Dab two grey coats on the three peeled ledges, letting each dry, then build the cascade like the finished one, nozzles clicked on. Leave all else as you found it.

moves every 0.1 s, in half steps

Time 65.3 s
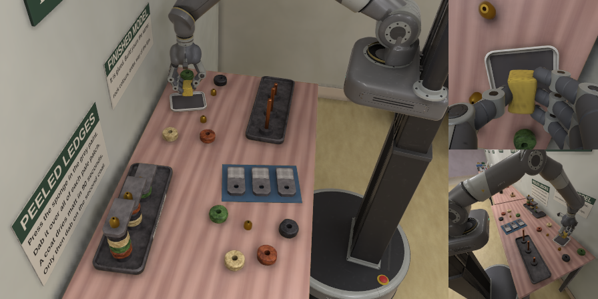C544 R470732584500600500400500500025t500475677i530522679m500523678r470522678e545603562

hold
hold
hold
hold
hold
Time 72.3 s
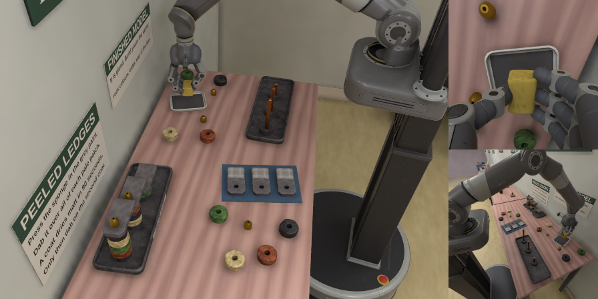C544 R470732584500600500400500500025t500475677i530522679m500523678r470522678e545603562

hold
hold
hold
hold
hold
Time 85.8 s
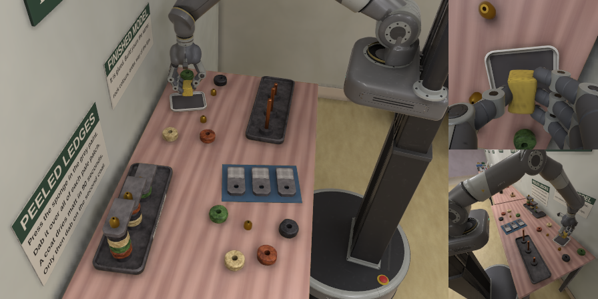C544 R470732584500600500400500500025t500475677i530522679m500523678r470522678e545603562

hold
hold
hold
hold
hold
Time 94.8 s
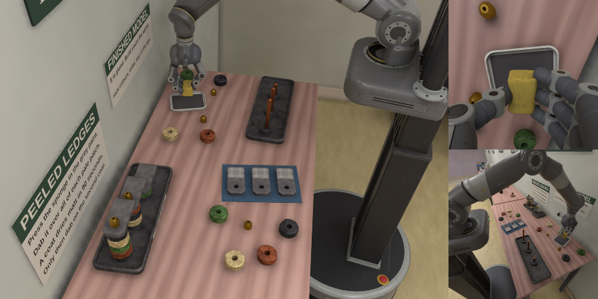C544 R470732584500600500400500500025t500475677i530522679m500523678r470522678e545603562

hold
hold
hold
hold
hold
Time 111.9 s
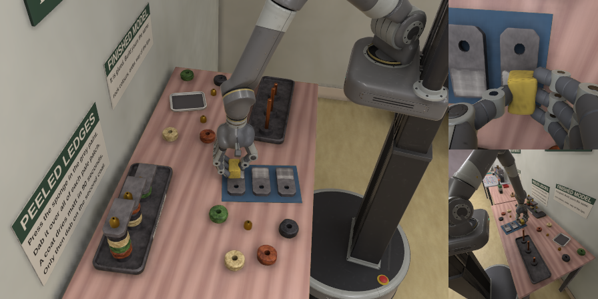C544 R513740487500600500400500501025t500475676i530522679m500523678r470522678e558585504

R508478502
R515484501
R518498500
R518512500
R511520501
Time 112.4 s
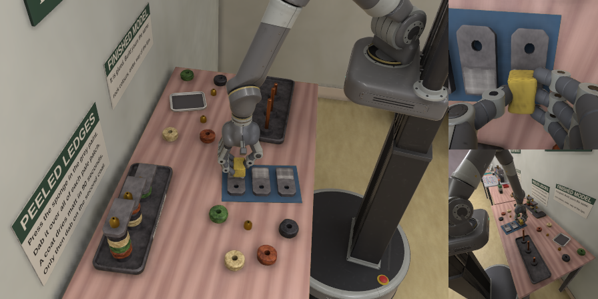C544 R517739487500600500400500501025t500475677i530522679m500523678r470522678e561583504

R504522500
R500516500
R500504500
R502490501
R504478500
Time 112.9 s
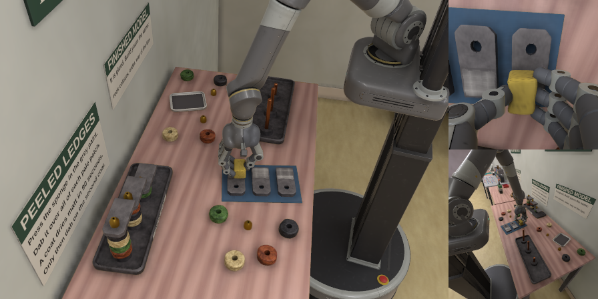C544 R517740487500600500400500501025t500475676i530522679m500523678r470522678e560584503

R518472500
R536474500
R552486499500502500500
R558498500
R551512501
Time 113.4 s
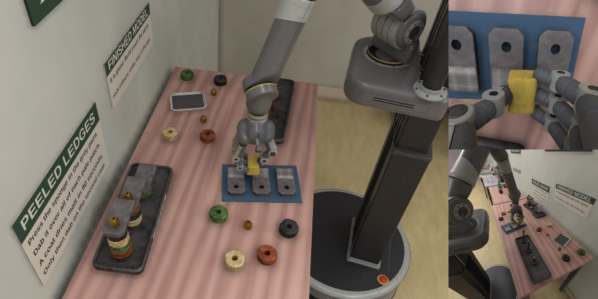C544 R529736486499600500400499502025t500475677i530522679m500523678r470522678e566577503

R538522501
R520528501
R506526501
R500516500
R500504500
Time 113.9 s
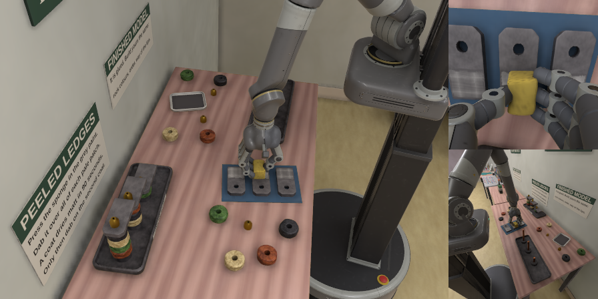C544 R533742486500600500400500502025t500475676i530522679m500523678r470522678e565580501

R502490501
R503480499
R509478500
R515482501
R520498501
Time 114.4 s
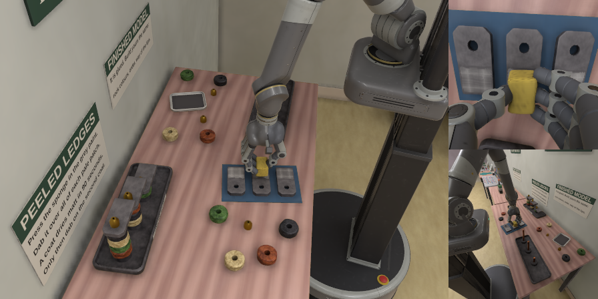C544 R535738486500600500400500502025t500475677i530522679m500523678r470522678e568576501

R518512500
R510520498
R503522499
R502516501
R499504502
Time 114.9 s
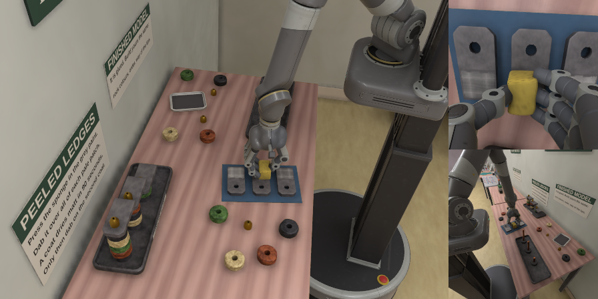C544 R537742486500600500400500502025t500475676i530522679m500523678r470522678e566579500

R499490502
R502478501
R520472501
R538474501
R552486499
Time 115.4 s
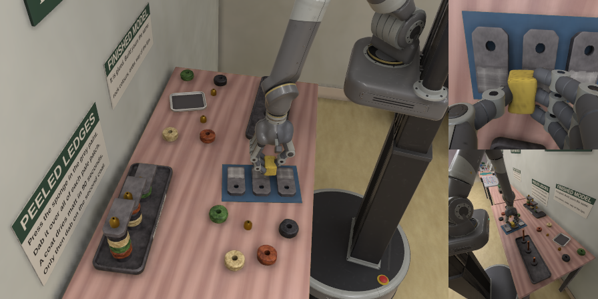C544 R543736486499600500400499502025t500475677i530522679m500523678r470522678e571574501

R558498500
R551512501
R538522499
R522528500501502498500
R506526501
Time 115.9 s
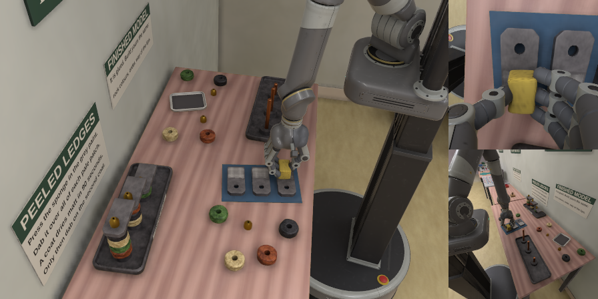C544 R553741486500600501400500503025t500475676i530522679m500523678r470522678e573575497

R500516500
R500504500
R500490500
R502480501
R509478500
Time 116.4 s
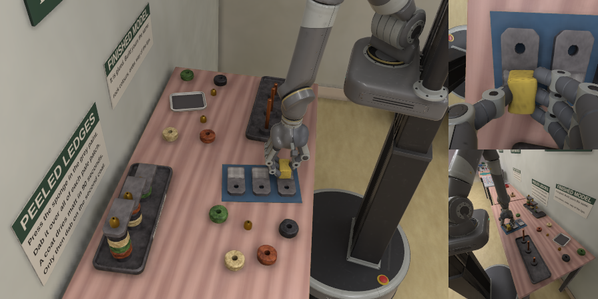C544 R553739486500600500400500503025t500475676i530522679m500523678r470522678e573574497

R515482501
R518498500
R516512499
R511520501
R504522500
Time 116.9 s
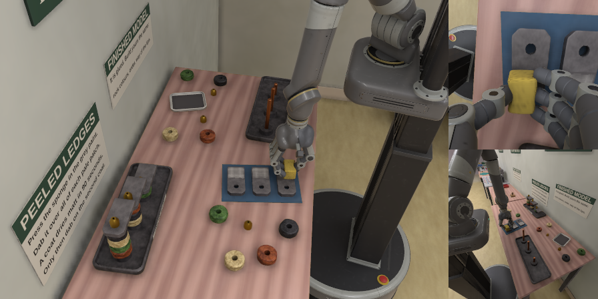C544 R557741486500600501400500503025t500475677i530522679m500523678r470522678e574574496

R502516501
R500504500
R500488500
R500472500
R500446500
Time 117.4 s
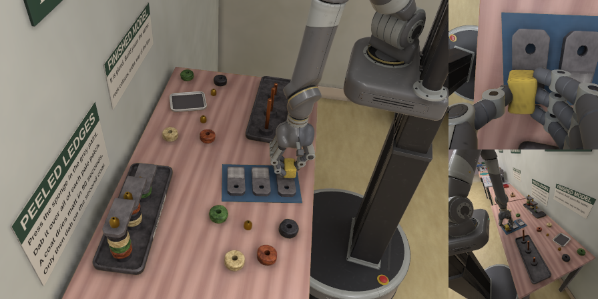C544 R557737486500600501400500503025t500475677i530522679m500523678r470522678e575573496

R502424501
R500414500
R500416500500500500500
R500448500
hold
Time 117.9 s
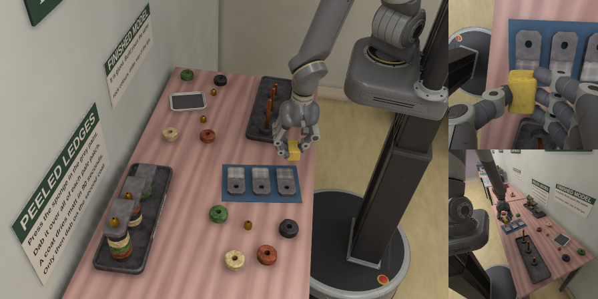C544 R557719486499600500400499503025t500475677i530522679m500523678r470522678e591559506

hold
hold
hold
R479502480
R454506457500502500500
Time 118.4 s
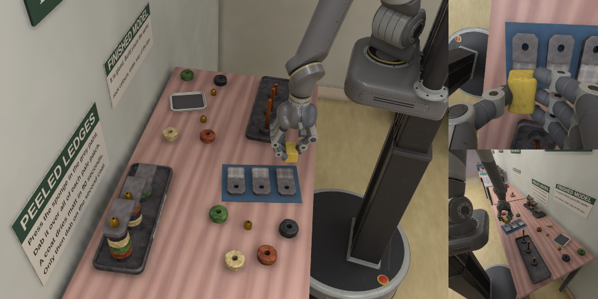C544 R554719483500600500400500503025t500475677i530522679m500523678r470522678e590560504

R438512440500504500500
R431516432500506500500
R428516430500506500500
R426516429499504502500
R426516429499504502500
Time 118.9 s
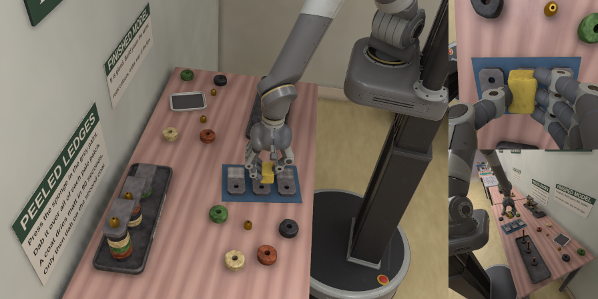C544 R534724465500600501400500508025t500475677i530522679m500523678r470522678e581570494

R427516432497506501500
R427516432497506501500
R428518430499504502500
R429518428499504502500
R426516429499506502500
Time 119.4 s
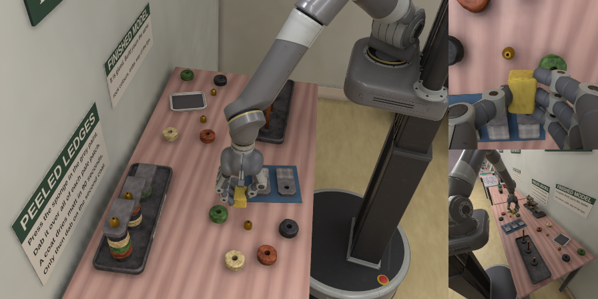C544 R514729445501600501401500513025t500475677i530522679m500523678r470522678e571586483

R427518432499506502500
R429522433499504502500
R432528435499504502500
R437532439497504501500
R451540455497504501500
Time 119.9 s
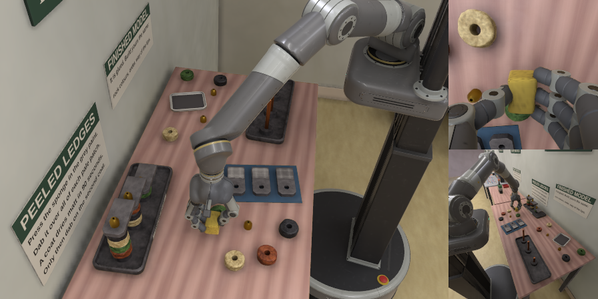C544 R495736428501600501401501517025t500475677i530522679m500523678r470522678e562609475

R466546470498504504500
R483542485498502504500
R496530496
R499514502
hold
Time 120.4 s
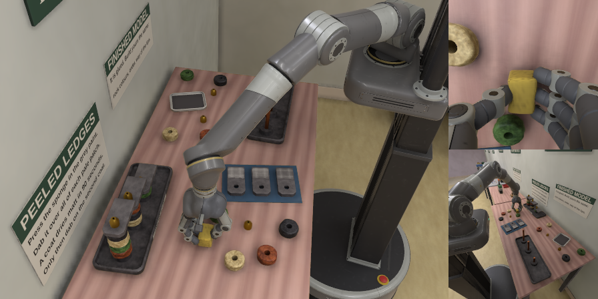C544 R492745425500600500402500519025t500475677i530522679m500523678r470522678e559621473

R500500500
hold
Rt500502499i500499499m500498499r500500499
Rt500497500i500505500m500503500r500505500
R502498501t500486500i500515500m500513500r500515500
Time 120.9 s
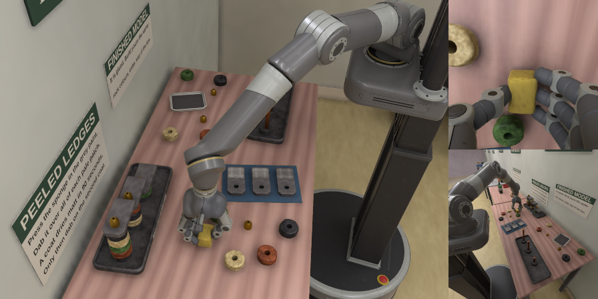C544 R492745425500600500402500518030t500473677i530525679m500526679r470525678e559621473

Rt500480499i500519500m500519500r500520500
R500498500t500482499i500517500m500517500r500517500
R499496502t500489499i500510499m500510499
R499494502
R500482500
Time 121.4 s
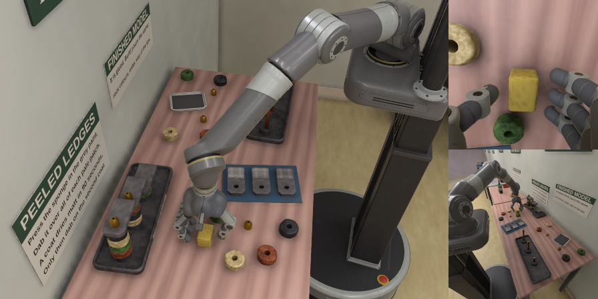C544 R492743425500600500402500518068t500454676i530544678m500544678r470544678e559620473

R502470501i500501500
R503468504
R508470515
R521462542
R539450569
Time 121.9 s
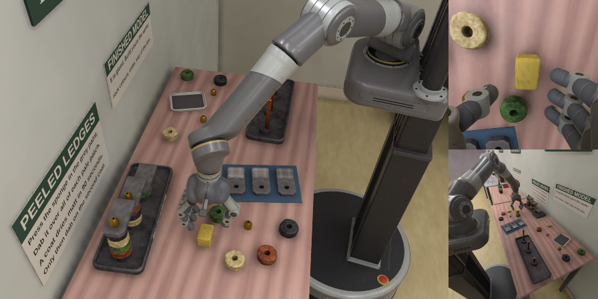C544 R495734431499600500402499518068t500453676i530544678m500545678r470544678e562609475

R550446583500502500500
R552450589
R552456589501502498500
R552458589
R552456589502502496500
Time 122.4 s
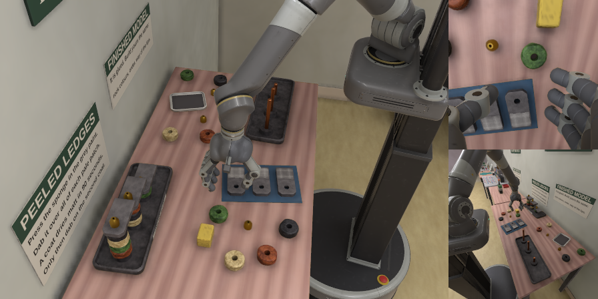C544 R510721455499600499402499520068t500453676i530544678m500545678r470544678e570583488

R551456590
R549458590503502499500
R552458589503504499500
R552458589
R549460590501502498500
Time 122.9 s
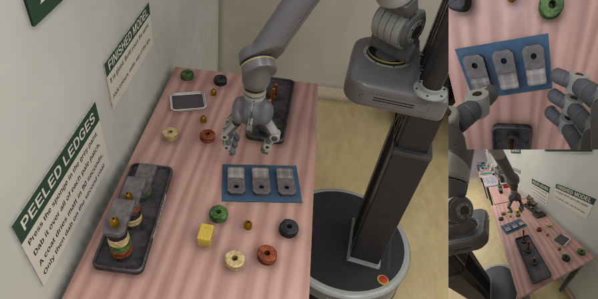C544 R524709479499600500403499522068t500453676i530544678m500545678r470544678e582565503

R548460587
R546462581
R538470566501502498500
R529480550
R513490527
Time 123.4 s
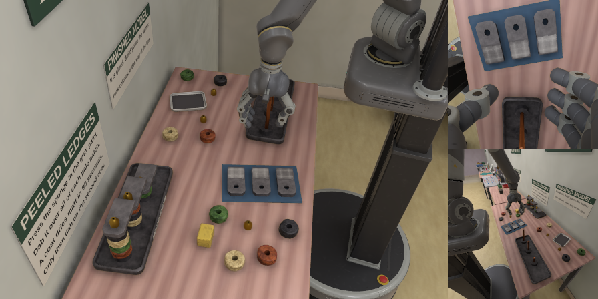C544 R535701497499600499403499524068t500453676i530544678m500545678r470544678e594555516

hold
hold
hold
hold
hold
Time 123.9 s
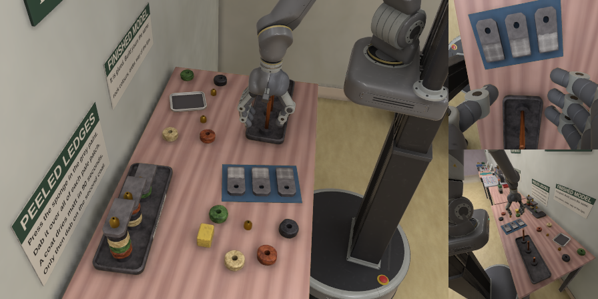C544 R535701498500600500403500524068t500453676i530544678m500545678r470544678e594555517

hold
hold
hold
hold
hold
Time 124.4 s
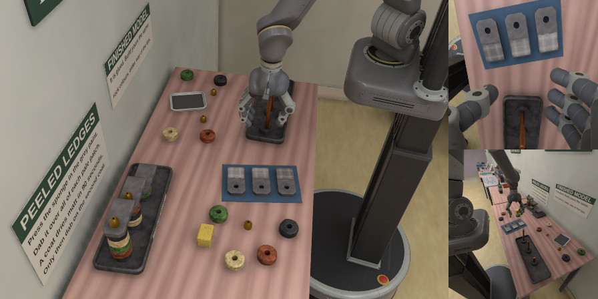C544 R535701497500600500403500524068t500453676i530544678m500545678r470544678e594555517

hold
hold
hold
hold
hold
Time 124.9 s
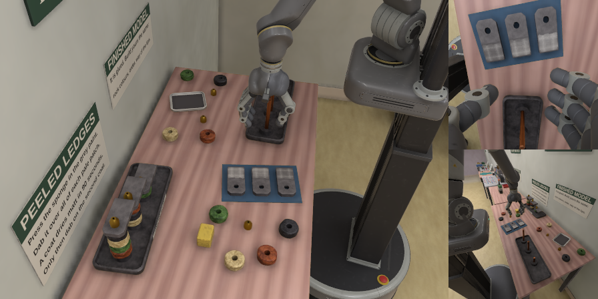C544 R535701497500600500403500524068t500453676i530544678m500545678r470544678e594555517

hold
hold
hold
hold
hold
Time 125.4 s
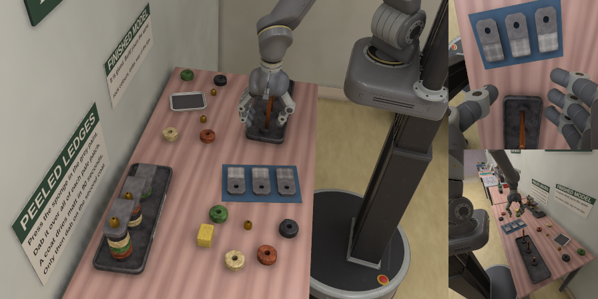C544 R535701497500600500403500524068t500453676i530544678m500545678r470544678e594555517

hold
hold
hold
hold
hold
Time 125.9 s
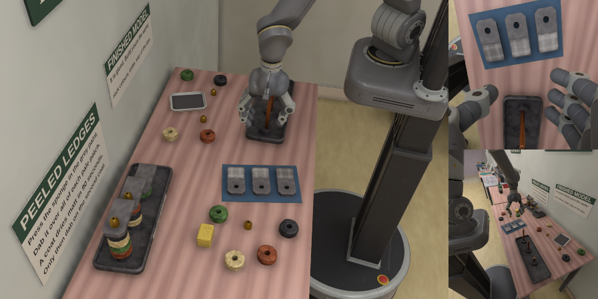C544 R535701497500600500403500524068t500453676i530544678m500545678r470544678e594555517

hold
hold
hold
hold
hold
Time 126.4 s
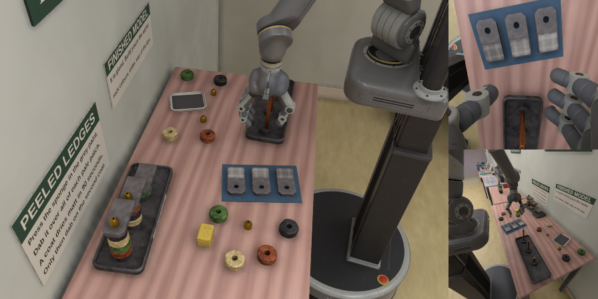C544 R535701497500600500403500524068t500453676i530544678m500545678r470544678e594555517

hold
hold
hold
hold
hold
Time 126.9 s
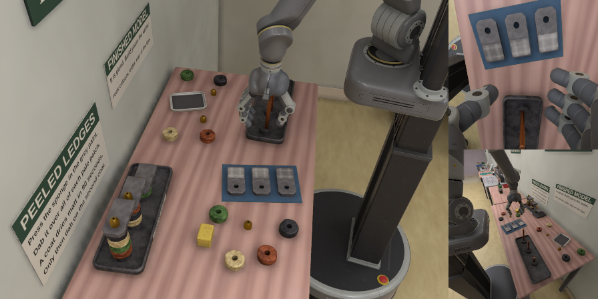C544 R535701497500600500403500524068t500453676i530544678m500545678r470544678e594555517

hold
hold
hold
hold
hold
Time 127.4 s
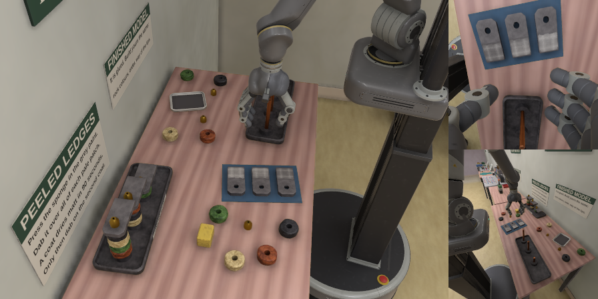C544 R535701497500600500403500524068t500453676i530544678m500545678r470544678e594555517

hold
hold
hold
hold
hold
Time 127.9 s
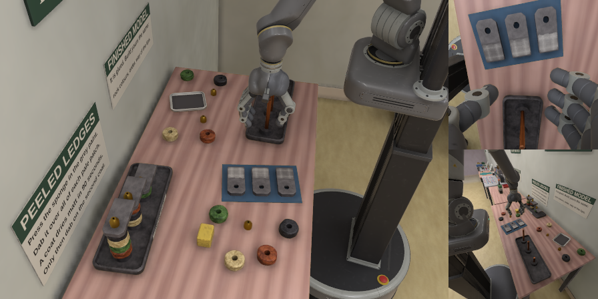C544 R535701497500600500403500524068t500453676i530544678m500545678r470544678e594555517

hold
hold
hold
hold
hold
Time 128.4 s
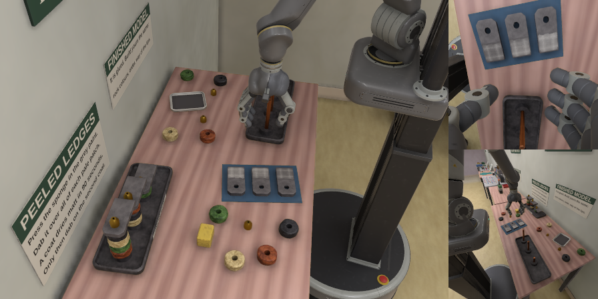C544 R535701497500600500403500524068t500453676i530544678m500545678r470544678e594555517

hold
hold
hold
hold
hold
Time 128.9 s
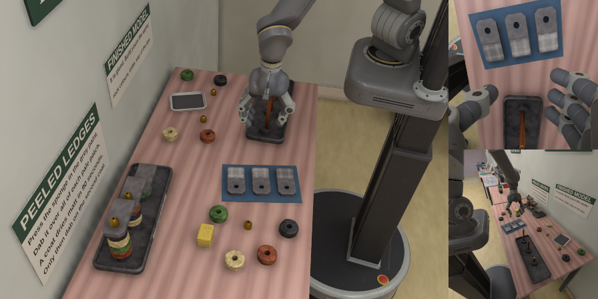C544 R535701497500600500403500524068t500453676i530544678m500545678r470544678e594555517

hold
hold
hold
hold
hold
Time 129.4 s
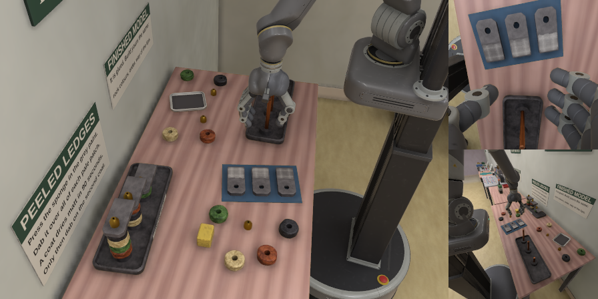C544 R535701497500600500403500524068t500453676i530544678m500545678r470544678e594555517

hold
hold
hold
hold
hold
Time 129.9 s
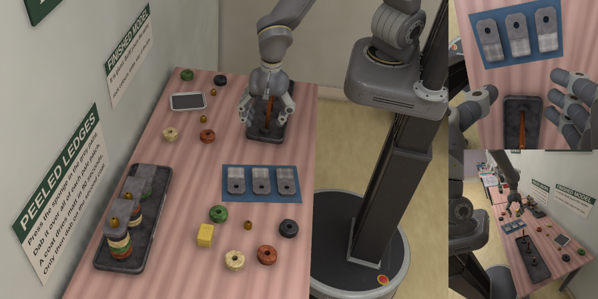C544 R535701497500600500403500524068t500453676i530544678m500545678r470544678e594555517

hold
hold
hold
hold
hold
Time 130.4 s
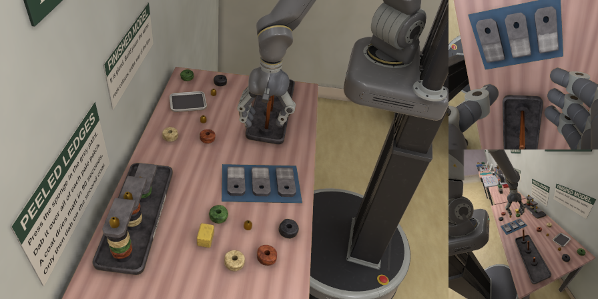C544 R535701497500600500403500524068t500453676i530544678m500545678r470544678e594555517

hold
hold
hold
hold
hold
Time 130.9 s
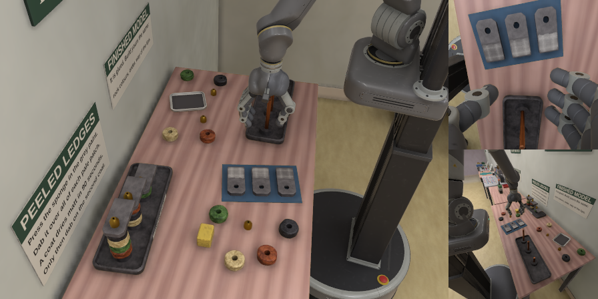C544 R535701497500600500403500524068t500453676i530544678m500545678r470544678e594555517

hold
hold
hold
hold
hold
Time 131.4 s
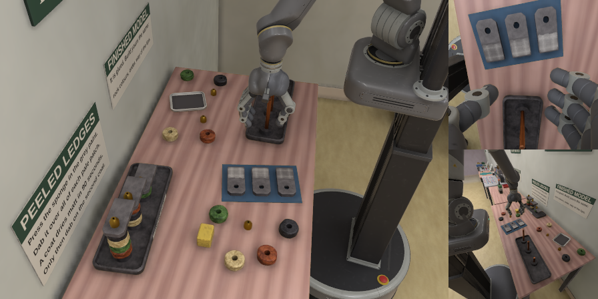C544 R535701497500600500403500524068t500453676i530544678m500545678r470544678e594555517

hold
hold
hold
hold
hold
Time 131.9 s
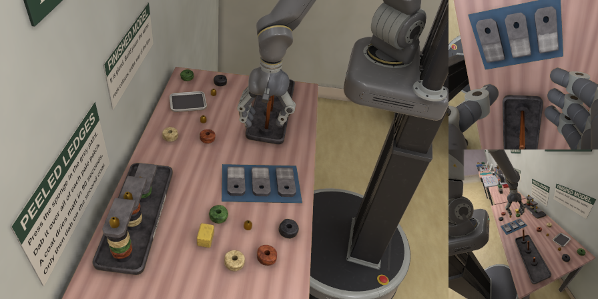C544 R535701497500600500403500524068t500453676i530544678m500545678r470544678e594555517

hold
hold
hold
hold
hold
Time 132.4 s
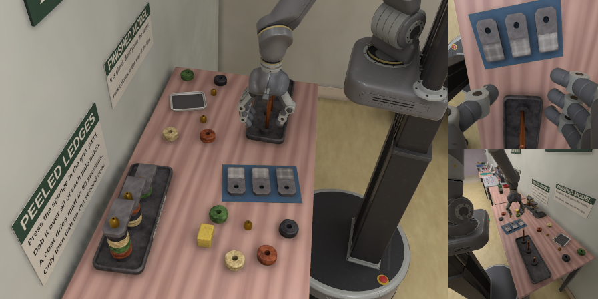C544 R535701497500600500403500524068t500453676i530544678m500545678r470544678e594555517

hold
hold
hold
hold
hold
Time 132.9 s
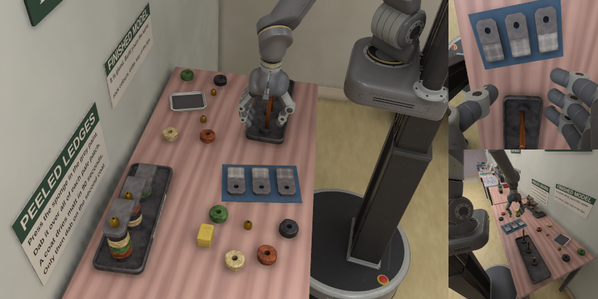C544 R535701497500600500403500524068t500453676i530544678m500545678r470544678e594555517

hold
hold
hold
hold
hold
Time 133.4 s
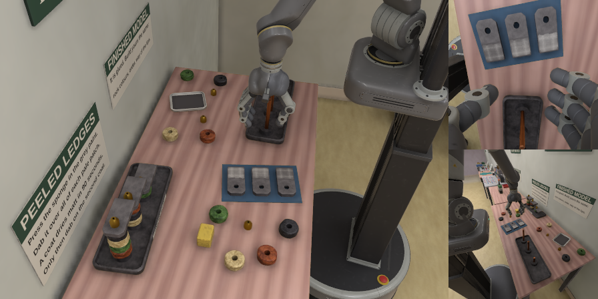C544 R535701497500600500403500524068t500453676i530544678m500545678r470544678e594555517

hold
hold
hold
hold
hold
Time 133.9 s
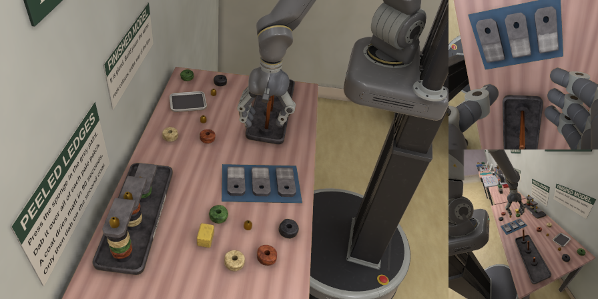C544 R535701497500600500403500524068t500453676i530544678m500545678r470544678e594555517

hold
hold
hold
hold
hold
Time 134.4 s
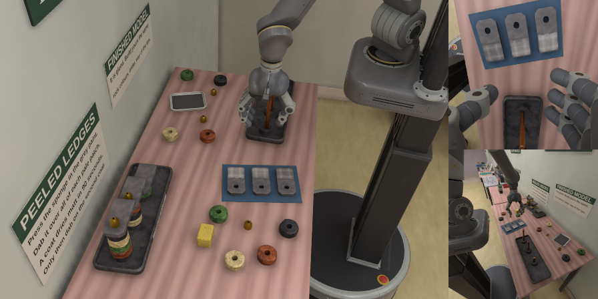C544 R535701497500600500403500524068t500453676i530544678m500545678r470544678e594555517

hold
hold
hold
hold
hold
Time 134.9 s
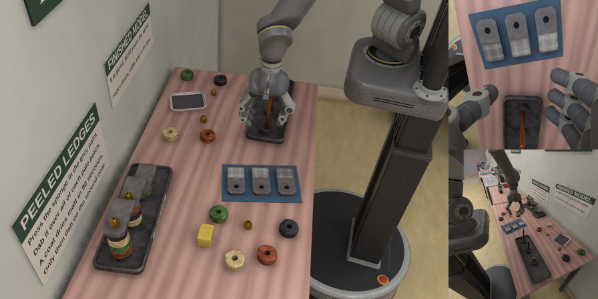C544 R535701497500600500403500524068t500453676i530544678m500545678r470544678e594555517

hold
hold
hold
hold
hold
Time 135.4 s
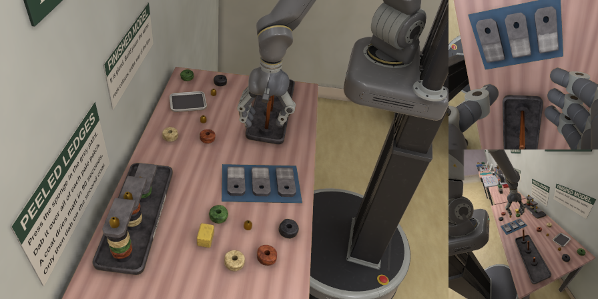C544 R535701497500600500403500524068t500453676i530544678m500545678r470544678e594555517

hold
hold
hold
hold
hold
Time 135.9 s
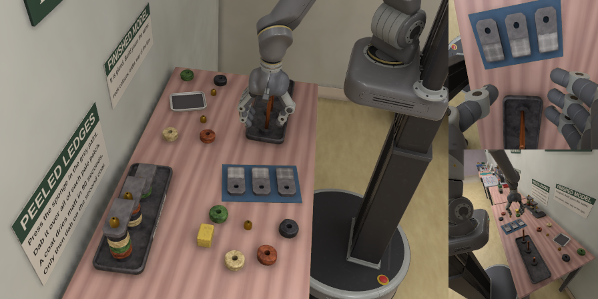C544 R535701497500600500403500524068t500453676i530544678m500545678r470544678e594555517

hold
hold
hold
hold
hold
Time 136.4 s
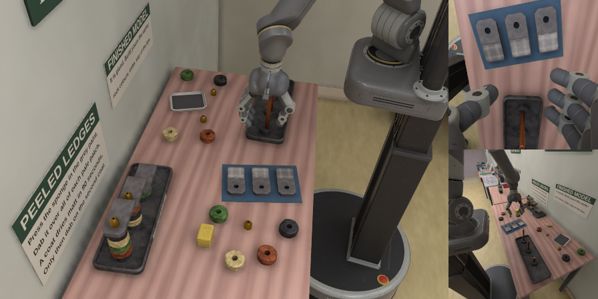C544 R535701497500600500403500524068t500453676i530544678m500545678r470544678e594555517

hold
hold
hold
hold
hold
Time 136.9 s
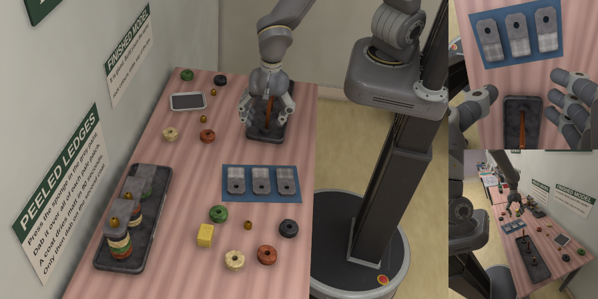C544 R535701497500600500403500524068t500453676i530544678m500545678r470544678e594555517

hold
hold
hold
hold
hold
